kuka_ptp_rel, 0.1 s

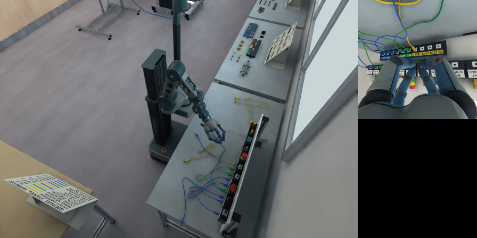R joints 106 -108 7 144 21 -20 -22, 447 -262 166, 75 -31 -59, 66 48 58, 15, tips 0 -17 158, 17 0 157, 0 17 157, -17 0 158. Torso joints 579. Base. Camera 506 -1027 1385, -25 54 -81, 91 41 -1

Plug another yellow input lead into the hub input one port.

PTP_REL {A1 -1.62, A2 -3.38, A3 1.37, A4 -2.54, A5 4.02, A6 6.41, A7 5.71}
GRIP(14.7)
